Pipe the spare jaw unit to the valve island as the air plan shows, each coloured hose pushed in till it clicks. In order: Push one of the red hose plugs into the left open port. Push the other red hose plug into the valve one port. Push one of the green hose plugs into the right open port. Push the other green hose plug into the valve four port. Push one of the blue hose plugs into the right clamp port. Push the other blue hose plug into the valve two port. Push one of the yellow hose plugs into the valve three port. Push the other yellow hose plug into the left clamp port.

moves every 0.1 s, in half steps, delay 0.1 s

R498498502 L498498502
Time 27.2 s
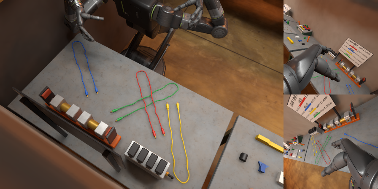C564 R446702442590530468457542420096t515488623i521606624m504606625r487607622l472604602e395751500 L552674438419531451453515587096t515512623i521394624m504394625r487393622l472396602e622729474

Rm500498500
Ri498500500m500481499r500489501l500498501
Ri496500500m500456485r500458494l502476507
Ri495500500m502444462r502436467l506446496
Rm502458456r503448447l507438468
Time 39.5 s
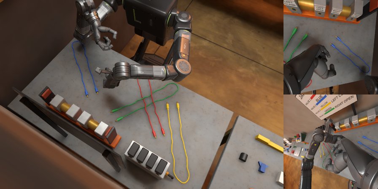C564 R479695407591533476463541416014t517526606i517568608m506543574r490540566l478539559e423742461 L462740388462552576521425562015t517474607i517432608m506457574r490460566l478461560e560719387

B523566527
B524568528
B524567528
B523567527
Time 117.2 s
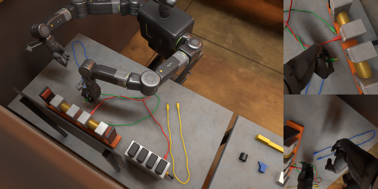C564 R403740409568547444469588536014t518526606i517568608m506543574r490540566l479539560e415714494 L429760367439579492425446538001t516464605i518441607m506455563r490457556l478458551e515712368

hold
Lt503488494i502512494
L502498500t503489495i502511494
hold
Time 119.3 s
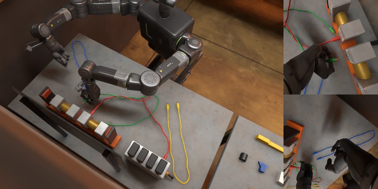C564 R403740409568547444469588536014t518526606i517568608m506543574r490540566l479539560e415714494 L428760367439579492425446538002t516465606i520441608m506455562r490457555l478458550e515712368

L499498494502498500500t503488494i502511494
L493498485503494497500
L489500478505492497500
L487500478505492497500
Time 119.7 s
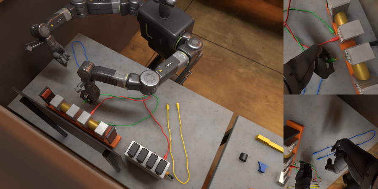C564 R403740409568547444469588536014t518526606i517568608m506543574r490540566l479539560e415714494 L427761365440580492424446536002t516465606i518441607m506455563r490457555l478458550e512712371

L490500482503492497500
L498498490
L501496496
L503496497
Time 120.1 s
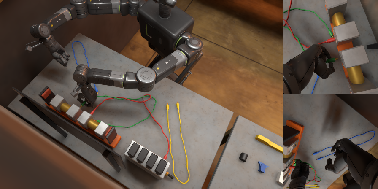C564 R403740409568547444469588536014t518526606i517568608m506543574r490540566l479539560e415714494 L425761362442581492421447531002t516465606i518441607m506455563r490457555l478458550e510712373

hold
hold
hold
L502498500502500500500
hold
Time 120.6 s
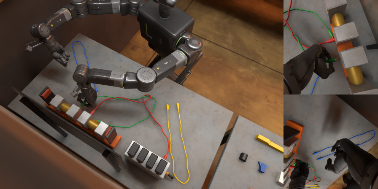C564 R403740409568547444469588536014t518526606i517568608m506543574r490540566l479539560e415714494 L425761361442581492421447531002t516465606i518441607m506455563r490457555l478458550e510712373

hold
hold
hold
L504498501
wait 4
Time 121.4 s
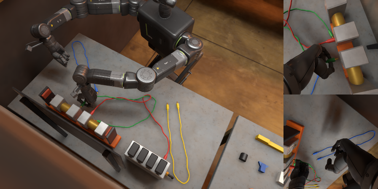C564 R403740409568547444469588536014t518526606i517568608m506543574r490540566l479539560e415714494 L425761362442581492421447531002t516465606i518441607m506455563r490457555l478458550e510712373

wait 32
L499496496500496500500
L498496490502494500500
L495496487
L495498487
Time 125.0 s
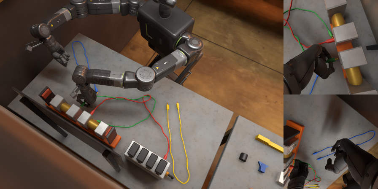C564 R403740409568547444469588536014t518526606i517568608m506543574r490540566l479539560e415714494 L424761360442581491420447529002t516465606i518441607m506455563r490457555l478458550e508712375

L498498490
Lt503487494i503512494
Lt503485492i503515492l500500501
Lt503483490i502517490
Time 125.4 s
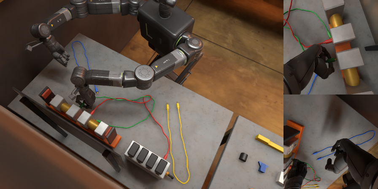C564 R403740409568547444469588536014t518526606i517568608m506543574r490540566l479539560e415714494 L424761359442581492420447528001t516464606i521441608m506455563r490457555l478458550e508712376

Lt504481488i501519488
L499496494t505477485i503521485
L498496490502500500500i504522485
L495496487i505522485
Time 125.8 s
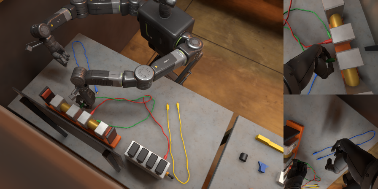C564 R403740409568547444469588536014t518526606i517568608m506543574r490540566l479539560e415714494 L423761359443581492420447528001t515464605i518441607m506455563r490457556l478458551e507712377

L494496483502500500500t506477485
L494496483502500500500
L494496481
L493498479500498500500
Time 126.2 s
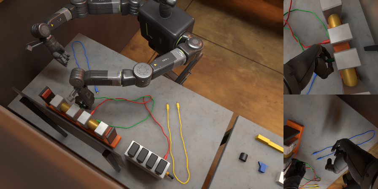C564 R403739410568547444469588536014t518526606i517568608m506543574r490540566l479539560e415714494 L422761358443582494420447527000t514463605i518441607m506455563r490457556l478458551e505712381

L493498479500496500500
L494496485502496500500
L495494487502494500500
hold
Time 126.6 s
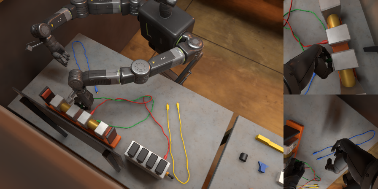C564 R403740410568547444469588536014t518526606i517568608m506543574r490540566l479539560e415714494 L421761357444583494419447524000t513462604i518440607m506455563r490457556l478458551e501712386

L497496488500498500500
hold
hold
L499496488
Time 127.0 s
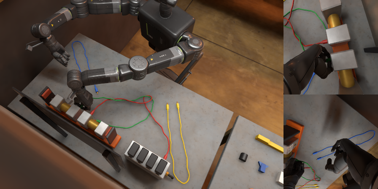C564 R403739410568547444469588536014t518526606i517568608m506543574r490540566l479539560e415714494 L421761357445583493418448522000t512461604i518440607m506455563r490457556l478458551e500712389

hold
L501496494497502503500
L506498501493504504500
L512498506493506506500
L512498508
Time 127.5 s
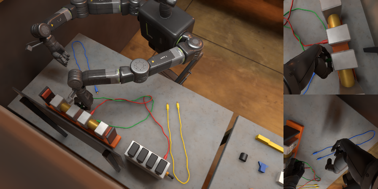C564 R403740409568547444469588536014t518526606i517568608m506543574r490540566l479539560e415714494 L422761357443582491419447525000t513462605i518440607m506455563r490457555l478458551e505712380

hold
L508496506500502500500
hold
hold
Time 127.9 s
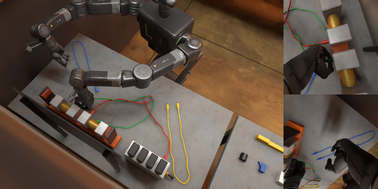C564 R402740409568547444469588536014t518526606i517568608m506543574r490540566l479539560e415714494 L422761357442581492420446527000t515463606i519441607m506455563r490457555l478458551e506712378

hold
Lt505480486i504521486r500500501
Lt504490494i502511494m500501505r500500503l501500502
Lt503503500i500498499m500501506r500502508l501502504
Lt503507501i499494500m500502508r500502506l501502507
